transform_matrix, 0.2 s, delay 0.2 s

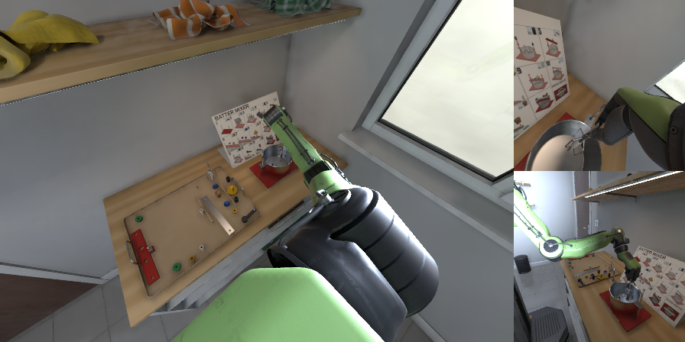R 497 -565 201, 2 -3 -100, 2 -100 3, 0, tips 15 38 124, 16 57 125, 7 44 67, -10 42 60. Base. Head -41 53. Camera 106 -49 776, 46 -40 -80, -65 -76 0
matrix: 1.000 0.022 0.015 0.497 0.023 -0.999 -0.031 -0.565 0.015 0.031 -0.999 0.201; gripper: 0.000; thumb: 0.015 0.038 0.124; index: 0.016 0.057 0.125; middle: 0.007 0.044 0.067; ring: -0.010 0.042 0.060
base: 0.000 0.000 0.000
head: -0.713 0.919

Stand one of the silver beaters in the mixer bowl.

matrix: 0.999 0.037 0.024 0.496 0.038 -0.999 -0.037 -0.565 0.023 0.038 -0.999 0.189; thumb: 0.016 0.042 0.123; index: 0.017 0.052 0.124; middle: 0.006 0.044 0.067
head: -0.711 0.919
